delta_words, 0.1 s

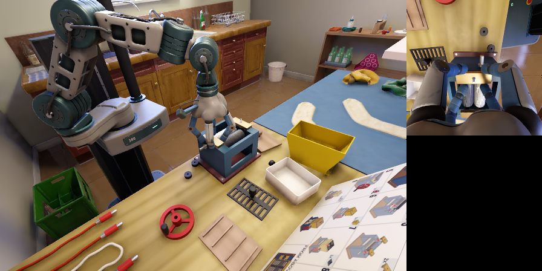R -8 381 495, 0 100 1, 11 -1 99, 46, tips 0 -32 156, 33 0 157, 0 33 157, -33 0 157. Base. Camera 524, -6 60 80, 100 10 0

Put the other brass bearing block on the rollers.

R left 1 up 9 open 13t500493501i506500500m500507500r493500501 B500500500
